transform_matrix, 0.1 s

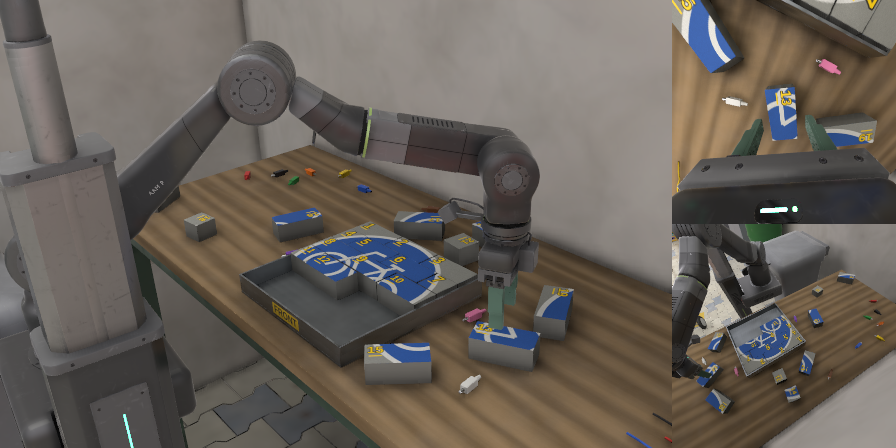R -385 -542 935, 1 0 -100, 53 -85 0, 60. Camera -1097 134 1555, 79 -44 -43, -52 -85 -7
matrix: 0.846 0.533 0.007 -0.385 0.533 -0.846 0.004 -0.542 0.008 0.001 -1.000 0.935; gripper: 0.060

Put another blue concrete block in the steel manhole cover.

matrix: 0.843 0.539 -0.002 -0.391 0.539 -0.843 0.003 -0.544 0.000 -0.004 -1.000 0.934
